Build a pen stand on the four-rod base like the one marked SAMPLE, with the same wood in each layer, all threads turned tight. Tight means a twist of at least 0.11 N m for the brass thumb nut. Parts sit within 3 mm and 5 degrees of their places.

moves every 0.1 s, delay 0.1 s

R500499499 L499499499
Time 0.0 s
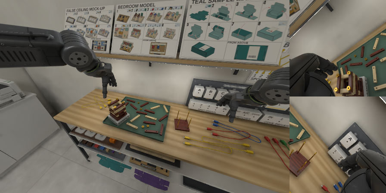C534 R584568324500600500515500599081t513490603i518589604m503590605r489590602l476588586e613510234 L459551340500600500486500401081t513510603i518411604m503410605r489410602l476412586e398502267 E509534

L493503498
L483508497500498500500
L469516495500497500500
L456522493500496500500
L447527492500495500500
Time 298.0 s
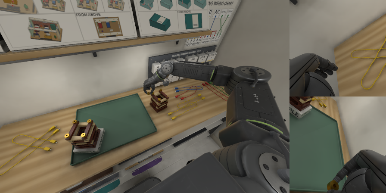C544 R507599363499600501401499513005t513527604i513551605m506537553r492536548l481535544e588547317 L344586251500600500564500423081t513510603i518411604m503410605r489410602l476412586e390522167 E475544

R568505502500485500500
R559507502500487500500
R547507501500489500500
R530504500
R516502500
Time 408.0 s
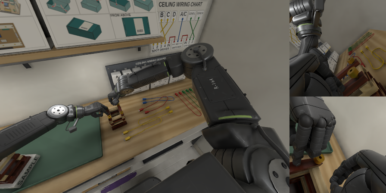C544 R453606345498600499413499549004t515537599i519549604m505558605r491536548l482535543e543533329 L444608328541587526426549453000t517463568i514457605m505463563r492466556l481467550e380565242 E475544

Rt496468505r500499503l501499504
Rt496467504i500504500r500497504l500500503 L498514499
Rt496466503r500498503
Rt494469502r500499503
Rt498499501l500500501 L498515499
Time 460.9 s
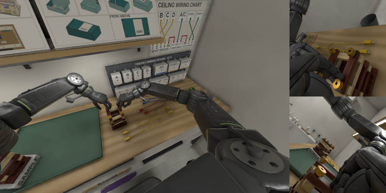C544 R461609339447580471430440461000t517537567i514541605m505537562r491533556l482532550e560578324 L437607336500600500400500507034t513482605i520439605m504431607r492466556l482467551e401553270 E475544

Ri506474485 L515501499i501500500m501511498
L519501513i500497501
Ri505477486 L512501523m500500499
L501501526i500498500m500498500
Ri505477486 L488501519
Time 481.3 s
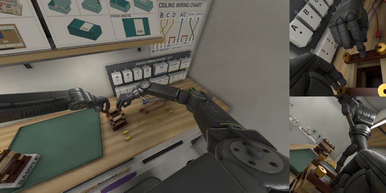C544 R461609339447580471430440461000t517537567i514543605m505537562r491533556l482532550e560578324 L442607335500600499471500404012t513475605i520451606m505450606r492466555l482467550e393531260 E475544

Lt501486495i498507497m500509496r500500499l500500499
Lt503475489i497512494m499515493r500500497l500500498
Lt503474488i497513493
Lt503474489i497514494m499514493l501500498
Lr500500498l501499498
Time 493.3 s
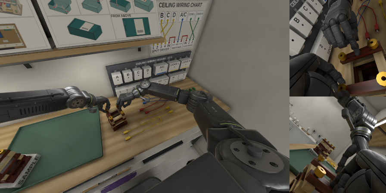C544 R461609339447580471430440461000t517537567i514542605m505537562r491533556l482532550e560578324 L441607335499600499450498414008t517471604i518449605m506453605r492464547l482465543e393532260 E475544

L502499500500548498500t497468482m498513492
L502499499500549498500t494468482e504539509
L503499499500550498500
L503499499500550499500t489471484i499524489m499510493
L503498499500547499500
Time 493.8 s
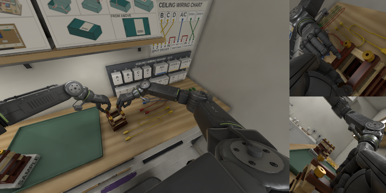C544 R461609339447580471430440461000t517537567i514542605m505537562r491533556l482532550e561578324 L441607335499600499407498463002t525467602i516448605m505457604r492464547l482465543e392548261 E475544

L502498498500534499500t493473484i500521491m499510492
Lt492472485i498523491m499512493
hold
Lt490482490i499522491
L499497499i499522490m499509493
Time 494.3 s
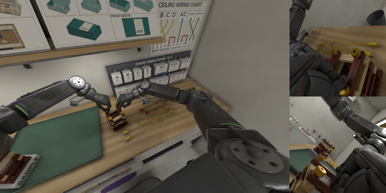C544 R461609338447580471430440461000t517537567i514542605m505537562r491533556l482532550e560578324 L442607335500600500400500498000t524448594i516451605m504466599r492464547l482465543e398554267 E475544

Lt494491495m500504498
L499501500500500500500
Lt492489494i496521491
Lt491489493m500502499
Ri507472483 Lt491488492i496521491m499502499
L499501501i495521490m499503499
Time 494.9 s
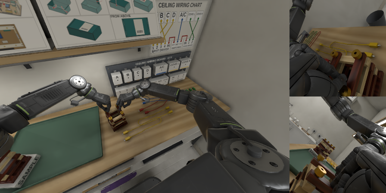C544 R461609339447580471430440461000t517537567i514542605m505537562r491533556l482532550e560578324 L443607335500600500400500498000t527449596i520453606m504471597r492464547l482465543e399554268 E475544

Lt492488492i495521489
Li495520489m500502499
hold
Lt492488492i494518489
Lt494492495i494515491m500497502l500500501
Ri507471483 Lt491507504i496502496m501485506r500501503l501501503
Lt490527510i496487499m502472509l501502505
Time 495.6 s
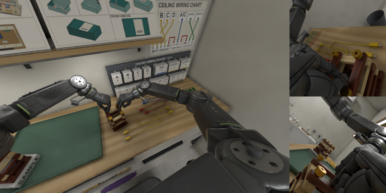C544 R461609339447580471430440461000t517537567i514543605m505537562r491533556l482532550e560578324 L443607336500600500400500498000t531451596i523456604m503473596r492464547l482465543e399554269 E475544

Lt485534510i495479500m502471508r500502506
Lm501473507r500501505
Lt487533507i499491501m500472506
Lt485534505i500498501m500491502l500500501
R500515501 Lt482537504i501501501m500499501r500500501l500500501
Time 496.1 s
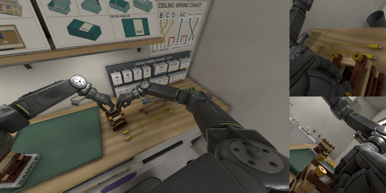C544 R461609339447580471430440461000t517537567i514542605m505537562r491533556l482532550e559578324 L443607335500600500400500498011t525461601i518437604m505440605r492466554l482467548e398554269 E475544

L494503503t479539502m500505500l500500501
R501515501i507471483 Lt479537499i501502500l500500501
Lt478532498l500500501
R502516501 Lt496501499i500501500
Lt507486502i500501501
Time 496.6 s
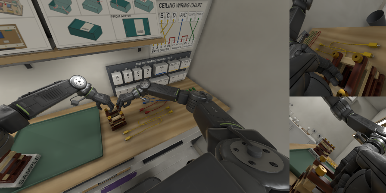C544 R461609339447580471430440461000t517537567i514543605m505537562r491533556l482532550e560578324 L443607336500600500400500498048t504499603i520438604m505440606r492466555l482467549e399554269 E475544

R502515501 Lt510483503
Lt508488501l500501501
Lt504493500i500501500
hold
hold
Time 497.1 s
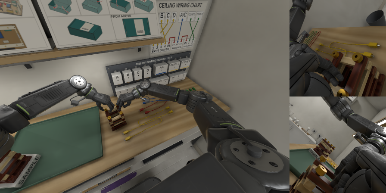C544 R461609339447580471430440461000t517537567i514544606m505537562r491533556l482532550e560579324 L443607336500600500400500498031t512483605i520439605m505440606r492466555l482467550e399554269 E475544

L501500501
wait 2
L499500501499496500500t500498499
L497499500499491500500
L497499500500485500500
L497499501500480500500
L499500501500477500500t500501501
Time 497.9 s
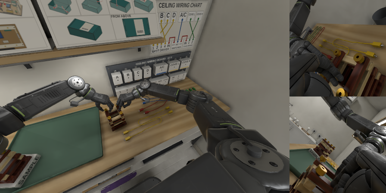C544 R461609339447580471430440461000t517537567i514544606m505537562r491533556l482532550e560579324 L442607335500600500401499487028t513481604i520439605m505440606r492466555l482468550e397554267 E475544

L499500501500476500500e486491487
L499501501500476500500
L499500502500476499500
L499500502500476499500
L499500502500476499500e493484492
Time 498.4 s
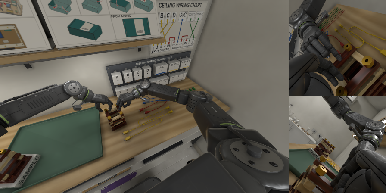C544 R461609339447580471430440461000t517537567i514544606m505537562r491533556l482532550e560579324 L441607336500600500411499455030t512482605i520439605m505440606r492466555l482468550e392550262 E475544

L499500502500476500500
L499501501500476500500
L499501501500476500500
L500500501500476500500
L500500502500476500500
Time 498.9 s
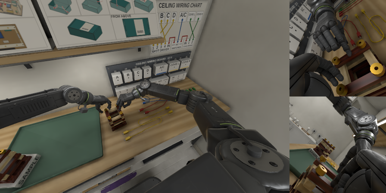C544 R461609339447580471430440461000t517537567i514544606m505537562r491533556l482532550e560579324 L440607336500600500432500427030t513482605i520439605m505440606r492466555l482468550e389543259 E475544

L500500502500476500500e507474502
L499500502500476499500
L499500501500477499500
L500500501500480499500e503492501
L500500502500484500500
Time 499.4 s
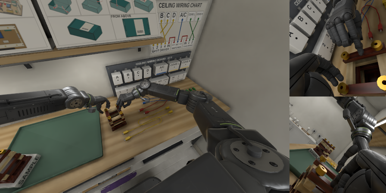C544 R461609339447580471430440461000t517537567i514544606m505537562r491533556l482532550e560579324 L440607336501600500459500409030t513482605i520439605m505440606r492466555l482468550e391533259 E475544

L500500502500489500500
hold
hold
hold
hold
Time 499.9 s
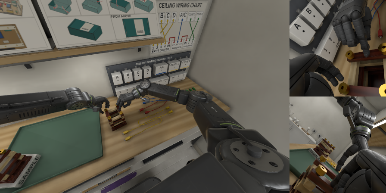C544 R461609339447580471430440461000t517537567i514544606m505537562r491533556l482532550e560579324 L440607336501600500471500404030t513482605i520439605m505440606r492466555l482468550e392533259 E475544

hold
L502502502
L503502503499500501500
L504502503
hold
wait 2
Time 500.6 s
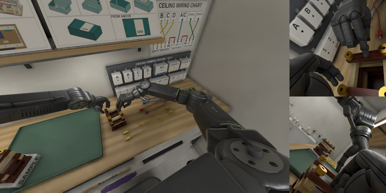C544 R461609339447580471430440461000t517537567i514544606m505537562r491533556l482532550e560579324 L441607336500600499471499404030t513482605i520439605m505440606r492466555l482468550e393533260 E475544

hold
Lt500493500i500505500m500506500
hold
Lt500493500i500505500m500506500
Lt500494500i500505500m500506500
Lt500494500i500505500m500506500
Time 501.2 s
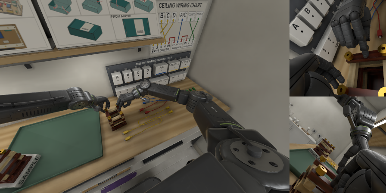C544 R461609339447580471430440461000t517537567i514544606m505537562r491533556l482532550e560579324 L441607336500600499471499404017t513475605i520445605m505446606r492466555l482468550e393533260 E475544

Lt500499500i500505500m500506500
Li500505500m500501499
Lt500500499i500505500
Lt501488497i500503499m500506498
Ri506470483 L500501501t502474490i498508496m500512495r500499498l501500498
Lt503469486i498512494m499515493r500500497
hold
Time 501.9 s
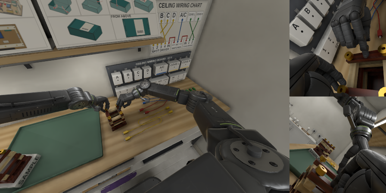C544 R461609339447580471430440461000t517537567i514544606m505537562r491533556l482532550e560579324 L441607336500600499471499404010t513473605i520450605m505450606r492466555l482468550e393533260 E475544

Ri506471483 Lt503472487r500500498l501500498
Lt503469485i497514494m500514493r500500498
Lt503467483i496516493m501515492r500500498l500500498
Lt504464479i495518491m502515491r500500498l500500498
Ri506471483 Li495519491m503511494r499500498l500500498
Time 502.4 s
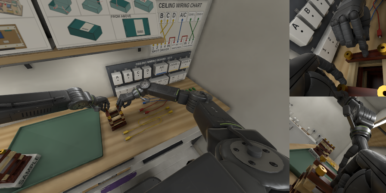C544 R461609339447580471430440461000t517537567i514543606m505537562r491533556l482532550e560579324 L441607336500600499471499404004t514470604i521450605m501456603r492466551l483468547e393533260 E475544

Li493521490m502507496r499500498l500500498
Lt503468481i491513494m500505497r500499498l500499498
Ri506472483
Lt502469481i492518492r500499499
Lt504472483i496518492m500501501l500499499
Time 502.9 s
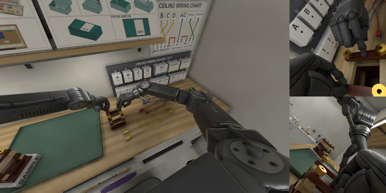C544 R461609340447580471430440461000t517537567i514543605m505537562r491533556l482532550e560579325 L441607336500600499470499405000t514462602i520451605m504467597r492466548l482467544e392533260 E475544

hold
L499502505500506500500t504473483i496509496m500501501r500499499
L500502505500515500500t504472483m500503500l500499499
L500502506500527500500t504472482i496509496m500503499
L499502506500536501500i498510495r499499500l500499500
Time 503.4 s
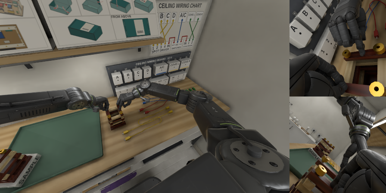C544 R461609340447580472430440461000t517537567i514543605m505537562r491533556l482532550e560579325 L441607336500600499465499407000t513459601i518461602m504468598r492465547l482466543e392533260 E475544

L499503507500543500500
L499503506500546499500
L500502506500548498500m500501500
L501502506500548498500
L502503505500549499500e521526522
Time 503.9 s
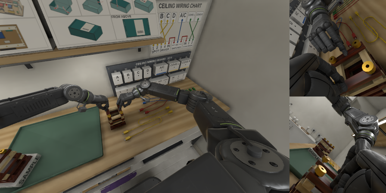C544 R461609340447580472430440461000t517537567i514541605m505537562r491533556l482532550e560578325 L440607336498600499420498440000t513457601i519461602m504470596r491464547l482465543e390546260 E475544

R501517499 L502503505500548499500t505475483e528518528
L503503504500539499500e526511524
R501517499i506474484 L504503504500525499500
R501516499
hold
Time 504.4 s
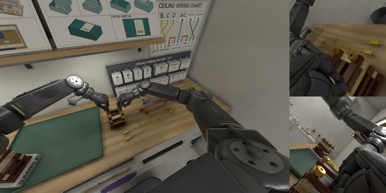C544 R461609340447580471430440461000t517537567i515539604m505537562r491533556l482532550e560578324 L440607336499600500400499495000t513456601i519461602m504471596r491464547l482465543e398554268 E475544

hold
Ri505476485
L501501502
Ri505477486
hold
Ri505477486
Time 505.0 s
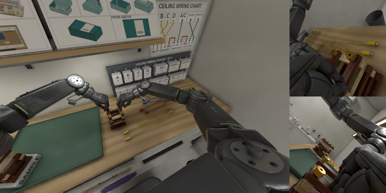C544 R461609340447580471430440461000t517537567i515539604m505537562r491533556l482532550e560578324 L440607336499600500400499499000t513455600i519461602m504470597r491464547l482465543e399554269 E475544

L501501501
Ri505478487
hold
Lt504477483i497510495m499501499
hold
Ri505478487 Lt502483488i499506498m500496501l500501501
L501501502t500503498i503494502m501484506r501502503l501501503
Ri505479488 Lt499523503i504483504m501473508r500501505l500501504
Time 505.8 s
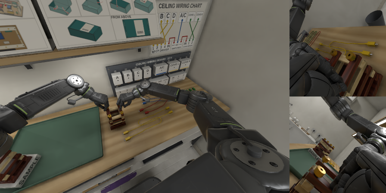C544 R461609340447580471430440461000t517537567i515539604m505537562r491533556l482532550e560578324 L440607336499600500400499499000t512455600i518460603m504469596r491464547l481465543e399554268 E475544

Lt498529505i503481504m500470508r500502507l501502505
Ri505477487 Lt497527505i502484503m500469508r500501505
Lt498515502i500492500m501467509
Lm502466509r500500502l500500502
Li499497498m503464509r500500501
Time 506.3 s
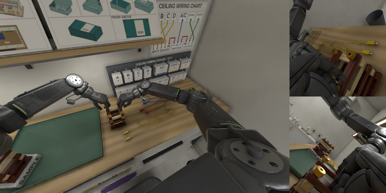C544 R462609340447580471430440461000t517537567i515539604m505537562r491533556l482532550e561578324 L439606336499600501400499498019t511481604i523442607m504456597r492466555l482467549e399554268 E475544

R500516499 Lt501500500i498499499m503462509
Lm504459509
Li499500500m504456508
R501516499 Lt501499501i499501500m504455508
hold
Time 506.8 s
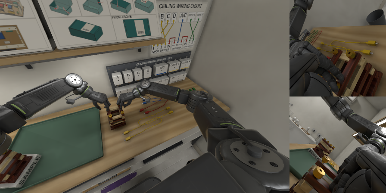C544 R462609340448580471430440461000t517537567i515537604m505537562r491533556l482532550e561578324 L439606336499600501400499498023t512482604i521439606m505453598r492466556l482467550e399553268 E475544

R501516499i504482489
hold
Ri503483490 Lm503456507
Ri503484491
hold
R501515498 L508507500499500500500
L511509501499496500500
Ri503485492 L512511501498491500500
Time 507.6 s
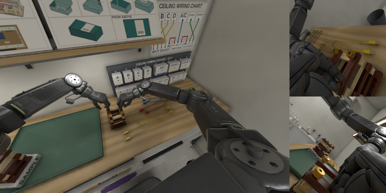C544 R462609340448580471430440461000t517537567i515537604m505537562r491533556l482532550e561578324 L439605336500600501400500497022t512481605i520440606m505453599r492466556l482467550e399553268 E475544

L513512502498485500500
Ri503487493 L512512502498481500500m502455507
L512512503499478500500m502454508
L511512504499477500500m502453508
R501516498i502488494 L511512504499477500500e493494494
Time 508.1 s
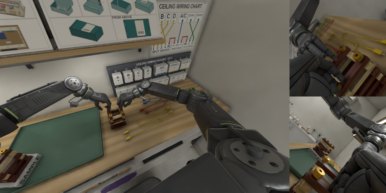C544 R462609340448580472430441461000t517537567i515537603m505537562r491533556l482532550e561578325 L441606337500600501404500472020t512481605i520440606m505458597r492466556l482467550e395553265 E475544

L510512505498477499500m501452509e495492495
Ri502489494 L509512505498477499500
L509511506498477499500m501450510
R500516498i502488494 L509511506499477500500
Ri502488494 L509511506499476500500
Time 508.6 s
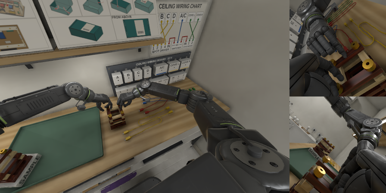C544 R462609340448580472430441461000t517537567i515539604m505537562r491533556l482532550e561578325 L442607338500600500418500442017t512481605i520440606m504463594r492466556l482467550e392548262 E475544

R501517499 L509510505499476499500m501448513
L510510505499477499500m501447513e507479505
L510510505499477499500e510477507
L510510504499477499500e513476509
R500516498i502486494 L511510504499477499500m501445514
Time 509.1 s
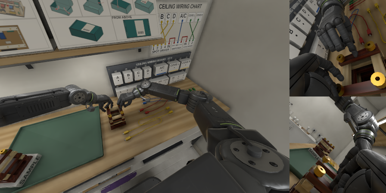C544 R462609340447580472430440461000t517537567i515540605m505537562r491533556l482532550e561579325 L443608339500600501443500418015t513481605i520440606m504467592r492466556l482467550e393540262 E475544

L511510504499478498500m501443515e512488509
L512511503499481498500e507500507
L511511503499485499500
L511512502499490499500
Ri502488495
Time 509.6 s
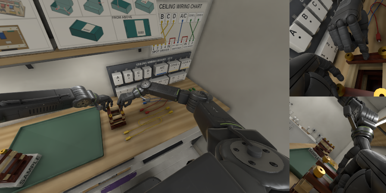C544 R462609340448580472430440461000t517537567i515538604m505537562r491533556l482532550e561578325 L444607340500600501467501406015t513481605i520440606m504468591r492466556l482467550e396534263 E475544

L510512502
Ri502489495
Ri502489495 Lt501500500
Ri502490495 Lt502500500m502442515
hold
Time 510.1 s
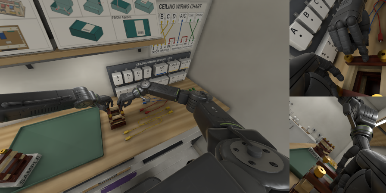C544 R462609341448580472430441461000t517537567i515539604m505537562r491533556l482532550e561578325 L444608339500600501470501404015t511482604i520440606m504468591r492466556l482467550e396534264 E475544

Ri502490495 Lt503499500
Lm503442515
Ri503488494
Lt504499500
hold
Ri502489495
Ri503487494 Lt504499500
hold
Lt505498500
Ri503488495
hold
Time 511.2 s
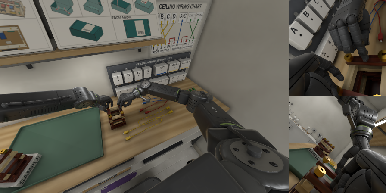C544 R462609340447580472430440461000t517537567i514540605m505537562r491533556l482532550e561579325 L444608339500600501471501404015t512482604i520440606m504468591r492466556l482467550e396534264 E475544

Ri503487494
Ri502488495
R500516499
R500517499
Ri501489495 Lt505499500
hold
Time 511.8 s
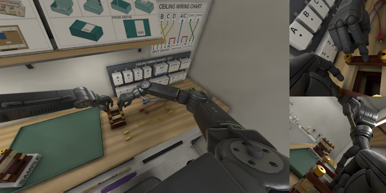C544 R462610341447580472430440461000t517537567i516540605m505537562r491533556l482532550e561579325 L444608339500600501470501404015t512482604i520440606m504468591r492466556l482467550e396534264 E475544

hold
Ri501488495
Ri500490496 L506510505
Ri501489495 L503511508498501499500
L501511510t504499501
L501511510498500500500t503499501
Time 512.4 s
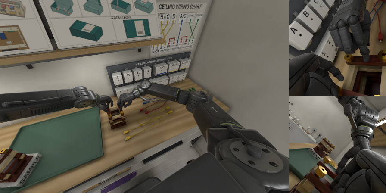C544 R462610340448580472430440461000t517537567i515540604m505537562r491533556l482532550e561579325 L444608340501600500470500405016t513483604i520440606m504469592r492466556l482467550e396534264 E475544

L502510509499500500500
Ri502489495 L503510509m503441514
Lm503441514
R501517501
Ri502489495 Lt503497500
Lt502497500
Lt501489500i500506500m502476518
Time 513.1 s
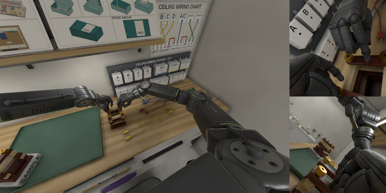C544 R462610341447580472430440461000t517537567i514540605m505537562r491533556l482532550e560579326 L443608341500600499471499404016t513484605i520440606m504470592r492466556l482467550e396534265 E475544

Lt500488499m502484515
Ri502489495 Lt500488499i500506500m502487514
R501517501i502489495 Lt500486498i500507499m502486512
Lt501490498i500506499
Ri500488495 Li500506500
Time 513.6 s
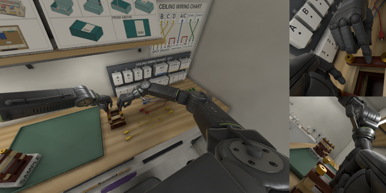C544 R461610340447580472430440461000t517537567i518543606m505537562r491533556l482532550e560579325 L443608341500600499471499404007t511481606i520448605m503474594r492466556l482467550e397534265 E475544

Ri497489495 Li500504500
Ri496489495 Li500504500
Ri496489495 Li500506500
Lt503491499
Lt504485497i499502499m502486511
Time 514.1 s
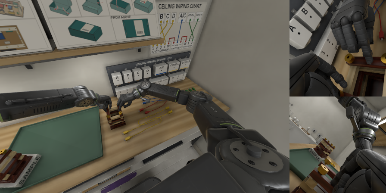C544 R462610340448580471430440461000t517537567i513547606m505537562r491533556l482532550e560579325 L443609341500600499470499404004t509482605i520455606m503475593r492466556l482467550e396534265 E475544

R499516501i503485494 Lt505472492i498506496m502491509r500500498l500500498
Ri503484493 Lt507460484i497511493m501495506l501500498
Ri503483493 Lt508455478i497512492m501498504r500500497
Ri503482493 Li497508495l501499498
Ri503481492 Li499502499r500500498l501500498
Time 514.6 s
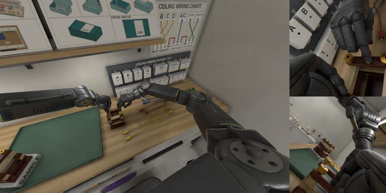C544 R462610340447580471430440461000t517537567i515547606m505537562r491533556l482532550e560579324 L443609341500600499470499405000t509479605i517468598m503474593r492466553l482467548e396534264 E475544

Ri504480492 Lr500500498l500500498
Ri505480492 Li500499501r500500498l500500498
Lr500500498l500500498
Ri506480492 Lr500500498
Li500502499r500500498l500500498
